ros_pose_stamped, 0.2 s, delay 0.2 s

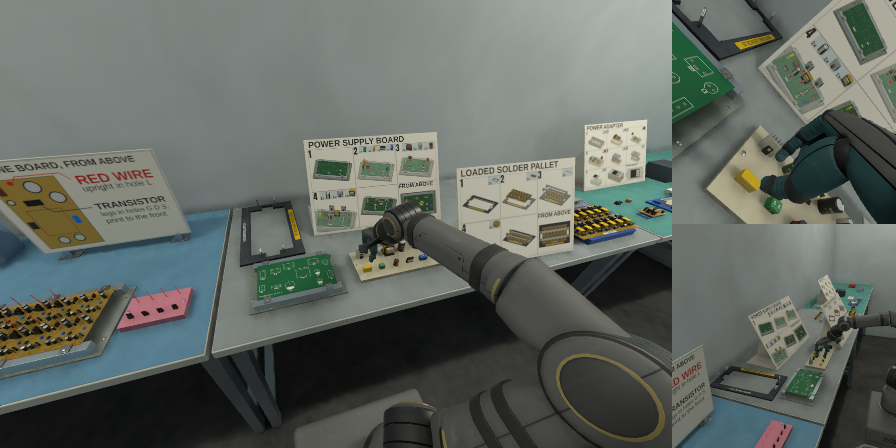R 450 -75 77, 0 0 -100, 100 1 0, 11, tips 12 23 105, 13 56 106, 5 37 62. Base. Camera 23 136 528, 78 -21 -59, -26 -97 0
pose: {position: {x: 0.4504, y: -0.0746, z: 0.0766}, orientation: {x: 0.705, y: 0.709, z: 0.001, w: 0.002}}
gripper: {position: 0.0110}
thumb: {thumb_x: 0.0124, thumb_y: 0.0227, thumb_z: 0.1049}
index: {index_x: 0.0129, index_y: 0.0560, index_z: 0.1055}
middle: {middle_x: 0.0051, middle_y: 0.0366, middle_z: 0.0621}
base: {forward: 0.0000, left: 0.0000, turn_left: 0.000}

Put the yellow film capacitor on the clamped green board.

pose: {position: {x: 0.4492, y: -0.0741, z: 0.0371}, orientation: {x: 0.704, y: 0.710, z: -0.002, w: -0.001}}
gripper: {position: 0.0106}
thumb: {thumb_x: 0.0124, thumb_y: 0.0232, thumb_z: 0.1048}
index: {index_x: 0.0128, index_y: 0.0562, index_z: 0.1055}
middle: {middle_x: 0.0051, middle_y: 0.0365, middle_z: 0.0619}
base: {forward: 0.0001, left: 0.0000, turn_left: 0.000}
